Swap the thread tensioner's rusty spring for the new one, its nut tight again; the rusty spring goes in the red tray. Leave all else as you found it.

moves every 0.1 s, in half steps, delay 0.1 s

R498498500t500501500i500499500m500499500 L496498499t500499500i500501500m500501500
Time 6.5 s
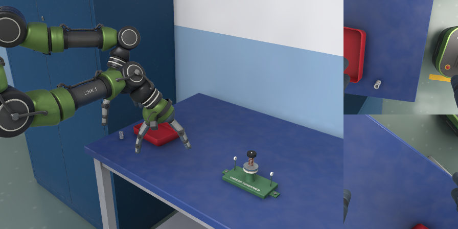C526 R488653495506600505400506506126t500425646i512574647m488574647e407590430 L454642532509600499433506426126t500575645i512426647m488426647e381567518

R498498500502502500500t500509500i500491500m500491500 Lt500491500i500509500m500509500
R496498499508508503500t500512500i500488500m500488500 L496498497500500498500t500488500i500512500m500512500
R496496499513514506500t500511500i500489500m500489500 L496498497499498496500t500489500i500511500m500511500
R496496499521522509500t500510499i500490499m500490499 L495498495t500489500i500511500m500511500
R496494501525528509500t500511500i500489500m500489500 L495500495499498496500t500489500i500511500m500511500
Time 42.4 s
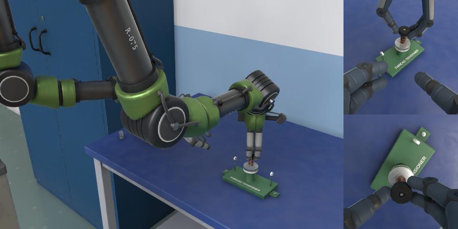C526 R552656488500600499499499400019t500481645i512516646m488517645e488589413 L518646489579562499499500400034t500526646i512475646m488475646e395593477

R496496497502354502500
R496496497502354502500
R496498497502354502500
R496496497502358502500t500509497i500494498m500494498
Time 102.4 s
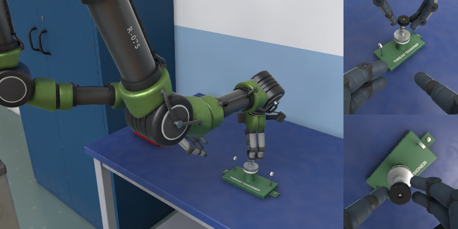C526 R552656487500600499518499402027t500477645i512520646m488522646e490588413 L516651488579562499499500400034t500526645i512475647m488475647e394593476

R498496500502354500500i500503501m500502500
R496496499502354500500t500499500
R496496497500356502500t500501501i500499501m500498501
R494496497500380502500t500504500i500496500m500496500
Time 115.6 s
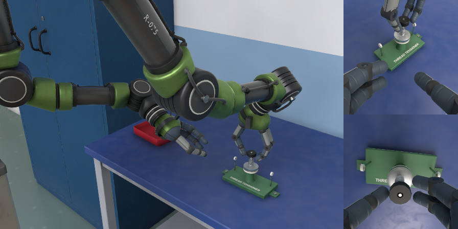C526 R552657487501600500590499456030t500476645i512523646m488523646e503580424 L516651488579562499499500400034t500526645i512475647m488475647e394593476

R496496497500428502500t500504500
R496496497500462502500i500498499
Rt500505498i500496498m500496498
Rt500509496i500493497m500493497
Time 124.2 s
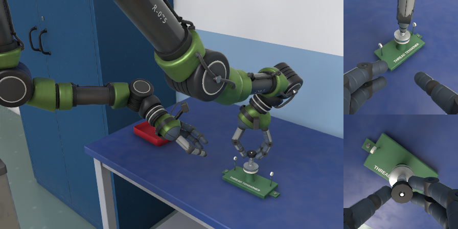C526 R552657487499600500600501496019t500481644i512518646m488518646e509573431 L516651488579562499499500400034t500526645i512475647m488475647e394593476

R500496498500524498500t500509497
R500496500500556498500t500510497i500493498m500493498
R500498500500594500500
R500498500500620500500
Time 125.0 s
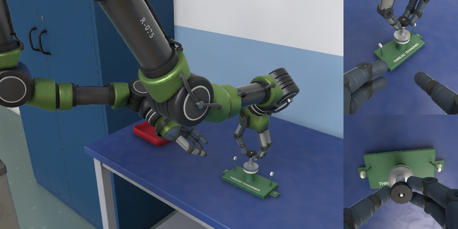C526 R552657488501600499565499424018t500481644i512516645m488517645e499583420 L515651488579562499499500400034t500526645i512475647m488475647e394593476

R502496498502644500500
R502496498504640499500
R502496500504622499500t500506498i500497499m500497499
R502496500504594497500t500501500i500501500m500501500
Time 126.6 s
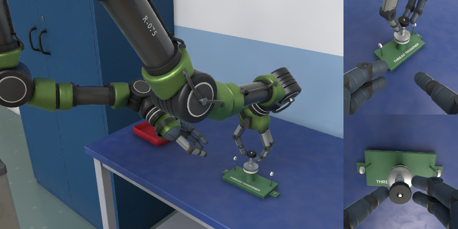C526 R552657487501600500587499451029t500476645i512522646m488523646e503579424 L516651488579562499499500400034t500526645i512475647m488475647e394593476

R496496497500454502500i500497501m500496501
R496496497500516500500t500501500i500500499m500500499
R498498498500572500500t500505498i500498499m500498499
R498498500500612500500t500509496i500494498m500495498
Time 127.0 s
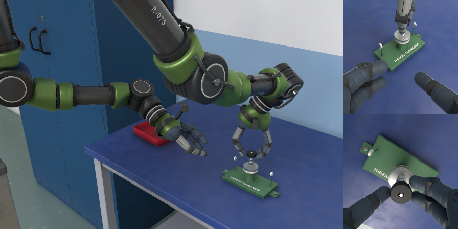C526 R552657488500600500599500486024t500478646i512519647m488519647e508575430 L516651488579562499499500400034t500526645i512475647m488475647e394593476

R500498500500632500500t500512495i500492497m500492497
R502498500500642500500i500493498m500493498
R502498500502646500500t500511496i500493498m500493498
R502496500502646500500
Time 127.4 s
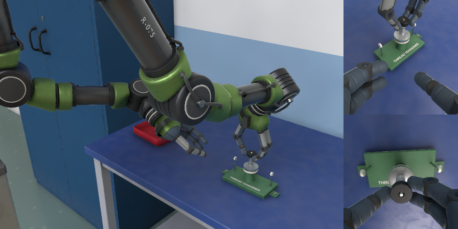C526 R552657488500600499568499427019t500481644i512516645m488517645e499583421 L515651488579562499499500400034t500526645i512475647m488475647e394593476

R502496500504644499500
R502496500502640498500
R502496500502626498500t500507498i500496499m500496499
R504496501503600496500t500501500i500499500m500499500
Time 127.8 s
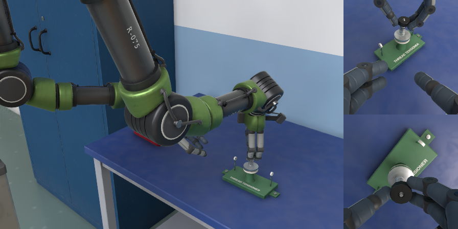C526 R552657488499600499493499400018t500481644i512516645m488516645e488588413 L516651488579562499499500400034t500526645i512475647m488475647e394593476

R502496500503556496500t500499500i500501500m500501500
R502496498503496496500t500497500i500503500m500502500
R500498498500440498500t500497500i500503500m500502500
R498500498500396500500
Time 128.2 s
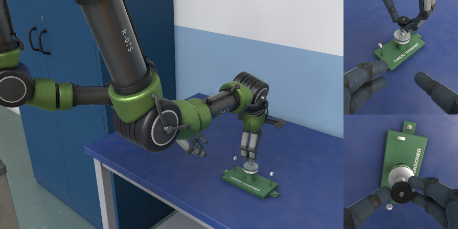C526 R552657488500600500455500411022t500479645i512518646m488519646e484590411 L515651488579562499499500400034t500526645i512475647m488475647e394593476

R498500500500370500500
R496498501502358500500
R498496502502354500500t500501500
R498496502502354500500t500500499i500502500m500502500
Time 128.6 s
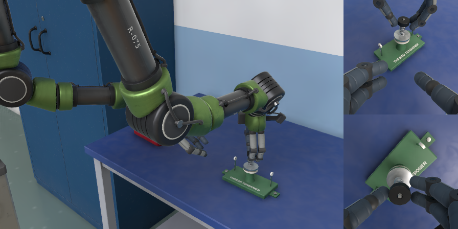C526 R552657487500600499518499402026t500477645i512520646m488520646e491587414 L516651488579562499499500400034t500526645i512475647m488475647e394593476

R498496500502354500500t500499500i500503500m500503500
R496496499502354502500i500502500
R494496497502366502500t500502501i500497501m500496501
R494496497500394502500i500497501m500496501
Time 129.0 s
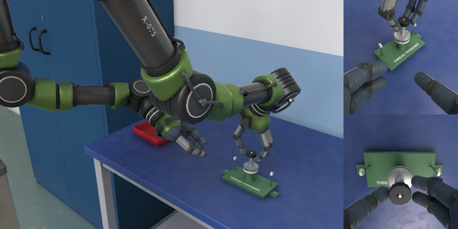C526 R552657487501600500585499447028t500477644i512522646m488522646e503580424 L516651488579562499499500400034t500526645i512475647m488475647e394593476

R496496497500430502500t500503501i500496501
R496496499500462502500t500501500i500499500m500499500
Rt500505499i500496499m500496499
Rt500510496i500492497m500492497
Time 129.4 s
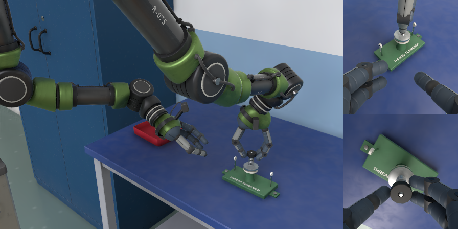C526 R552657487500600501600500494023t500479646i512519647m488519647e509574431 L516651488579562499499500400034t500526645i512475647m488475647e394593476

R498498498t500512496i500490497m500490497
Rt500509497m500492497
R498496498500502498500t500510497i500490497m500492498
R498496500500524498500t500513495i500488496m500490496
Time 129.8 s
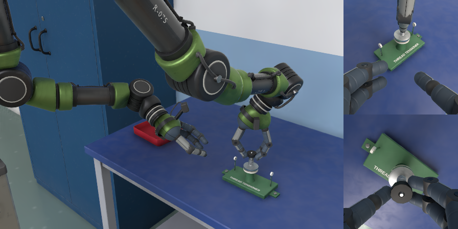C526 R552657487499600501600501496018t500481645i512517646m488516646e509573431 L516651488579562499499500400034t500526645i512475647m488475647e394593476

R498496500500552500500t500514495
R500496500500576500500i500487495m500489496
R500496500500588500500t500515494
R500496500500590500500m500489496
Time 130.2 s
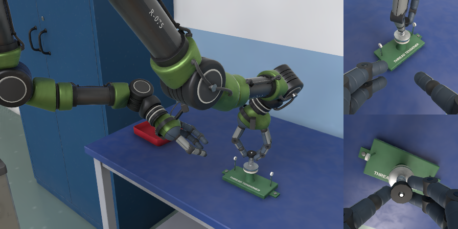C526 R552657488500600500595500468017t500482645i512517646m488515646e506576428 L516651488579562499499500400034t500526645i512475647m488475647e394593476

R500496500500592500500
R500496500502592500500
R500496500502592500500
R500496500502592500500
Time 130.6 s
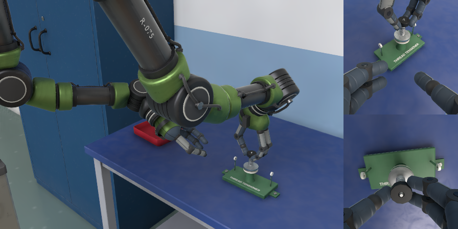C526 R552657488500600500566500425017t500482644i512517646m488515646e500582421 L516651488579562499499500400034t500526645i512475647m488475647e394593476

R500496500500590500500
R500496500500590500500
R502496500500590498500
R502496500502592498500
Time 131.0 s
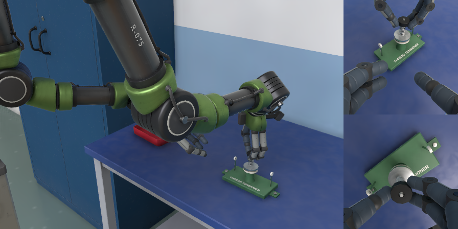C526 R552657488499600499520500402017t500482644i512517646m488515646e492587415 L516651488579562499499500400034t500526645i512475647m488475647e394593476

R502496498502592498500
R502496498502592498500
R502496498500588498500
R502496500500566498500
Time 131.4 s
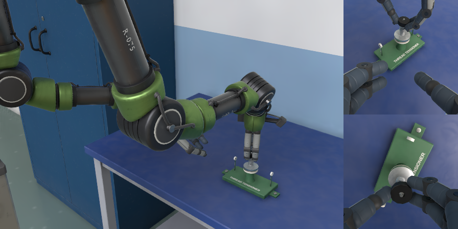C526 R552657488499600500468500405017t500482644i512517646m488515646e486589412 L515651488579562499499500400034t500526645i512475647m488475647e394593476

R502494500500538498500
hold
hold
R502496498500502500500
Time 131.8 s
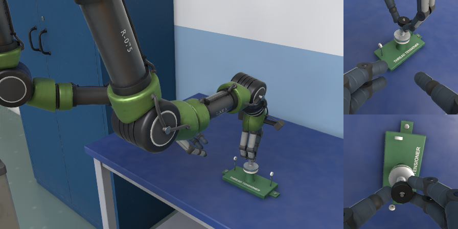C526 R552657488500600500447500415017t500482644i512517646m488516646e484590411 L516651488579562499499500400034t500526645i512475647m488475647e394593476

hold
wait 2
R498498498500500500500m500487495
hold
hold
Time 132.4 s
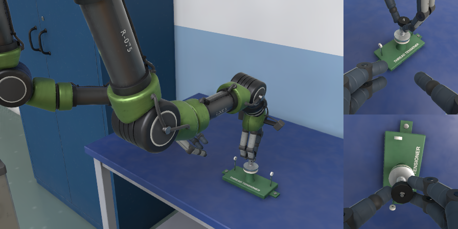C526 R552657488500600501446501416017t500482644i512517646m488516646e484590411 L516651488579562499499500400034t500526645i512475647m488475647e394593476

hold
R498498500500500500500
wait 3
R500496498500498500500t500511496i500489496m500490496
R500496498498494500500t500504499i500496499m500496499
R502494498498488498500t500499500i500501500m500501500
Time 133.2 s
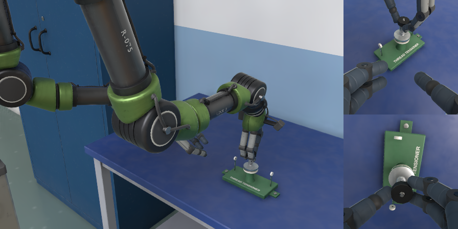C526 R552657488499600501446500416017t500482644i512517646m488516646e484590411 L516651488579562499499500400034t500526645i512475647m488475647e394593476

R500496498500480498500t500498500i500502500m500502500
R500496498500458500500t500497500i500503500m500503500
R498498498500430500500t500496500i500503500m500504500
R498498498500398500500
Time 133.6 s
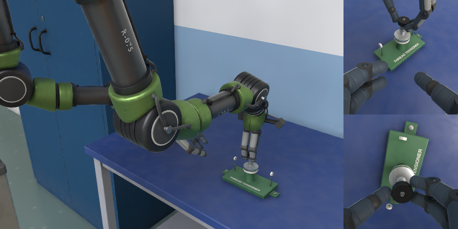C526 R553657488500600500460500409023t500479645i512520647m488519647e484590411 L515651488579562499499500400034t500526645i512475647m488475647e394593476

R496500497500376500500t500499500m500503500
R498498500502364500500t500499500i500502500m500503500
R496498501502362500500
R496498499502360500500
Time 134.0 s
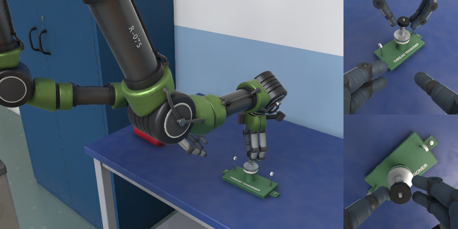C526 R552657487500600499527499404029t500477645i512523647m488522647e491587414 L516651488579562499499500400034t500526645i512475647m488475647e394593476

R496496499502360500500t500499501m500501500
R496496499502358502500t500499501
R496496499500364502500t500503501i500495500m500496500
R496496499500390502500t500505500m500495500
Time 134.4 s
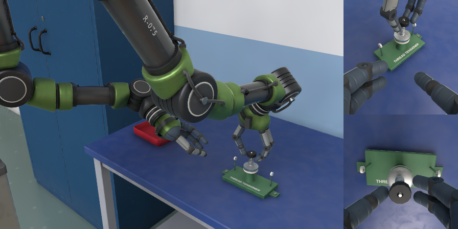C526 R552657487501600500588499452031t500476646i512524647m488523647e502581423 L516651488579562499499500400034t500526645i512475647m488475647e394593476

R496496497500420502500t500505500i500495500m500495500
R496496497500454502500t500504499i500497499m500498499
Rt500508497i500495498m500495498
Rt500502500i500499500m500499500
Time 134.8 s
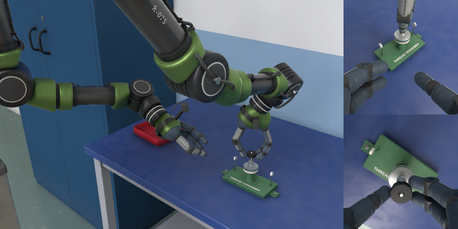C526 R552657488500600501600500495021t500480646i512518646m488519646e508574431 L516651488579562499499500400034t500526645i512475647m488475647e394593476

Rt500502499
Rt500507498i500496499m500496499
Rt500512495i500491497m500491497
R498498498500516500500t500516493i500488495m500488495
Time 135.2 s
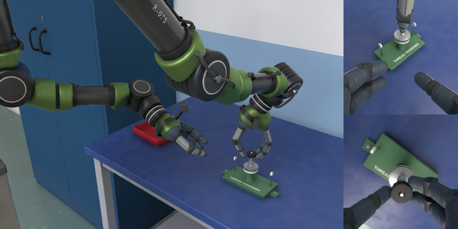C526 R552657488499600500600501496020t500481645i512517646m488518646e509573431 L516651488579562499499500400034t500526645i512475647m488475647e394593476

R500498498500544498500t500516493m500488496
R500496498500570498500t500516494i500489496m500488496
R500496498500586500500
R500496498500592500500
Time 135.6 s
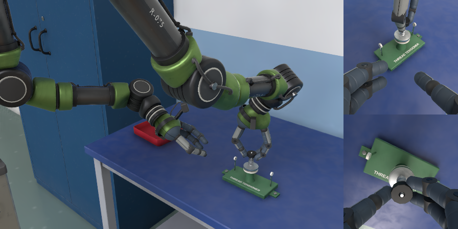C526 R552657488500600500596500472017t500482645i512516645m488517646e507576429 L516651488579562499499500400034t500526645i512475647m488475647e394593476

R500496498500592500500
R500496498502592500500
R500496498502594500500
R500496498502594500500
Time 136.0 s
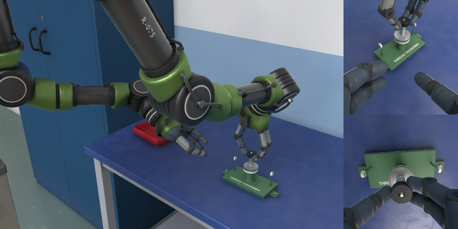C526 R552657488500600500570500428017t500482645i512515645m488517646e500582422 L516651488579562499499500400034t500526645i512475647m488475647e394593476

R500496498502594500500
R500496498502594500500
R500496498502594500500
R500496498502594500500
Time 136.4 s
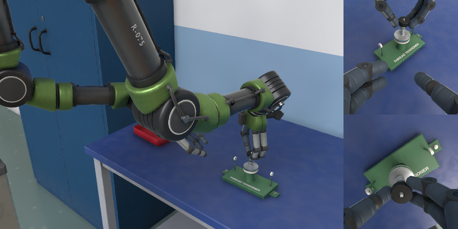C526 R552657488500600500524500403017t500482645i512515645m488517646e493586416 L516651488579562499499500400034t500526645i512475647m488475647e394593476

R500496498500592498500
R500496498500592498500
R500496498500592498500
R502496500502578498500
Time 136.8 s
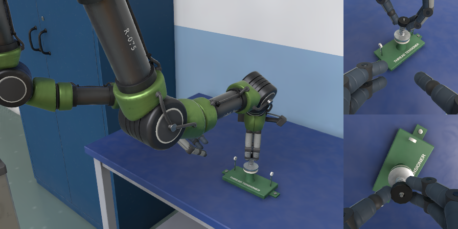C526 R552657488499600499473499404017t500482645i512515645m488517646e487589412 L516651488579562499499500400034t500526645i512475647m488475647e394593476

R502496500502550498500
hold
hold
R498498498500500500500
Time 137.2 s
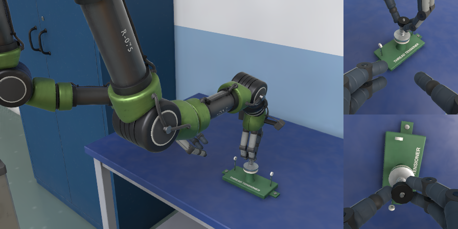C526 R553657488500600500447500415017t500483645i512515646m488517646e484590411 L516651488579562499499500400034t500526645i512475647m488475647e394593476

Rm500487495
hold
hold
hold
Rt500514495i500491497m500488496
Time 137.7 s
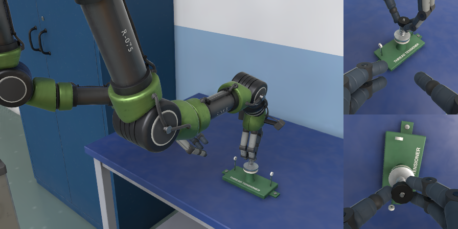C526 R553657488500600500448500414017t500482645i512515646m488518646e484590411 L516651488579562499499500400034t500526645i512475647m488475647e394593476

Rt500506498i500496499m500495499
Rt500499500i500501500m500501500
Rt500498500i500502500m500502500
Rt500497500i500503500m500503500
Rt500497500i500504500m500503500
Rt500491500i500512500m500509500
Rt500484500i500518500m500516500
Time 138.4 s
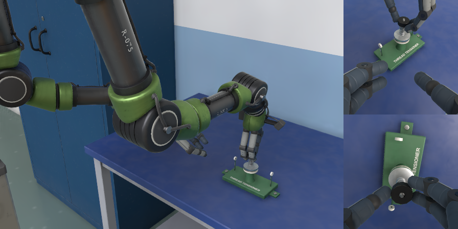C526 R553657488500600500448500415023t500479645i512518646m488521647e484590411 L516651488579562499499500400034t500526645i512475647m488475647e394593476

Rt500485500i500516501
hold
hold
Ri500502500
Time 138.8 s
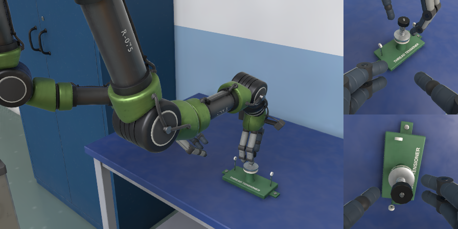C526 R553657488500600500448500415055t500463645i512535647m488535647e484590411 L516651488579562499499500400034t500526645i512475647m488475647e394593476

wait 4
R500496500
R498484500498500498500
R498466500497500494500
R495448491494500487500
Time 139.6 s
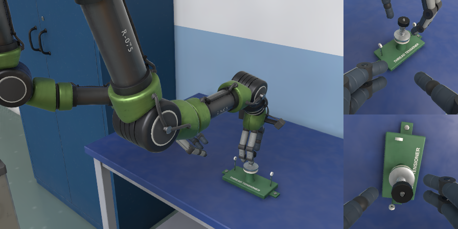C526 R553656488500600500448500415057t500462645i512537647m488536646e484590411 L516651488579562499499500400034t500526645i512475647m488475647e394593476

R492436481490500483500
R487434462487500478500
R481438443483500474500
R482448439483500474500
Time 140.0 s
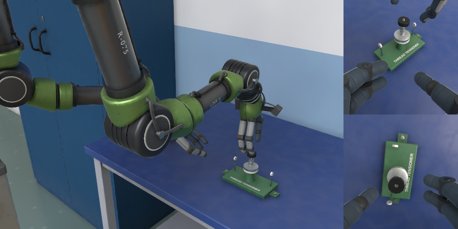C526 R552646484510599494448500415057t500462645i512537647m488536646e480591408 L516651488579562499499500400034t500526645i512475647m488475647e394593476

R485460448487500478500
R490474466492500487500
R494488483495500493500
R497496494
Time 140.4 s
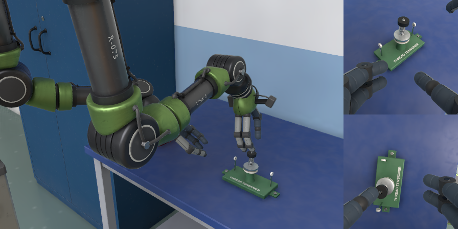C526 R550640476521597487448500415057t500462645i512537647m488536646e474593402 L515651488579562499499500400034t500526645i512475647m488475647e394593476

hold
hold
hold
hold
hold
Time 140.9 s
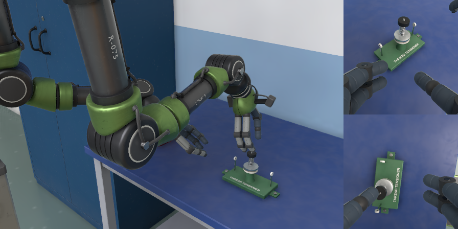C526 R550640476522597487448500415057t500462645i512537647m488536646e473593402 L516651488579562499499500400034t500526645i512475647m488475647e394593476

R498500500
hold
R498500500
hold
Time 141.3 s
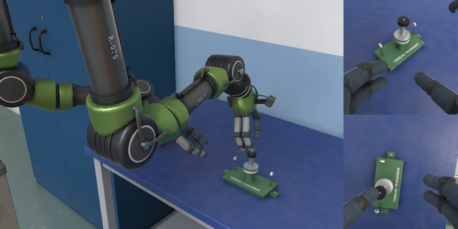C526 R550640476522597487448500415057t500462645i512537647m488536646e473593402 L516651488579562499499500400034t500526645i512475647m488475647e394593476

hold
hold
hold
hold
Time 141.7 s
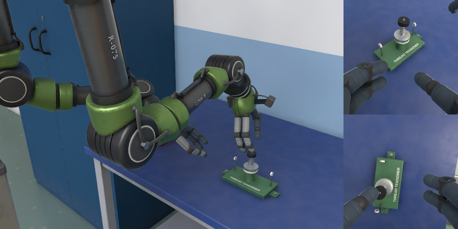C526 R550640476522597487448500415057t500462645i512537647m488536646e473593402 L516651488579562499499500400034t500526645i512475647m488475647e394593476

done
